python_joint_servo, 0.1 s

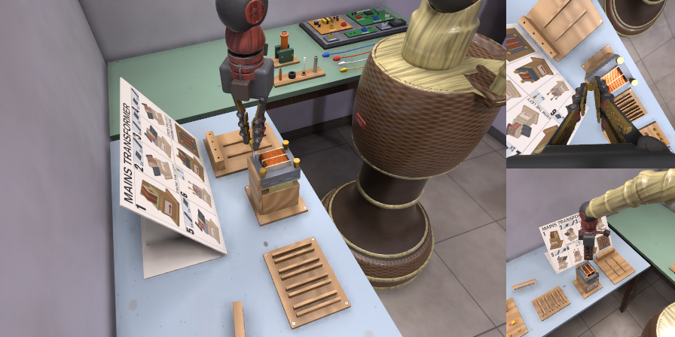R joints -18 13 35 85 0 47 -42, 582 183 212, 0 0 -100, -87 49 0, 13. Torso joints 250. Base. Camera 669 705 680, -11 -67 -73, -97 22 -6
arm.servo_j([-0.321, 0.222, 0.604, 1.484, -0.003, 0.826, -0.732])
arm.gripper.move(0.013)
torso.move(0.250)
base.move(0.000, 0.000, 0.000)

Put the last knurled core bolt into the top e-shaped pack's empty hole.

arm.servo_j([-0.321, 0.213, 0.626, 1.470, -0.003, 0.827, -0.732])
arm.gripper.move(0.007)
